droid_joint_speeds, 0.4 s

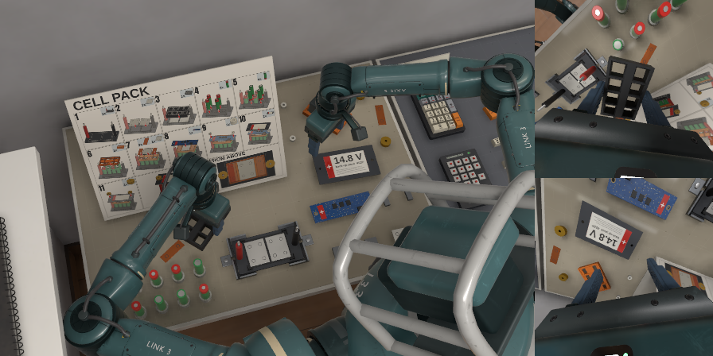R joints 90 29 -105 85 -89 75 -146, 509 -133 916, 0 -1 -100, -39 92 -1, 78. L joints 70 44 -79 103 75 -91 0, 450 188 923, 0 1 -100, 85 53 0, 63. Torso joints 435. Base. Camera -48 318 2144, 39 -21 -90, -46 -89 2

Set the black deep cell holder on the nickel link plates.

[0.00, 0.00, 0.00, 0.00, 0.00, 0.00, 0.00, 0.29, 0.12, -0.26, 0.00, 0.37, 0.10, -0.21, -0.12, 0.48, 0.001, 0.000, 0.000, 0.000]
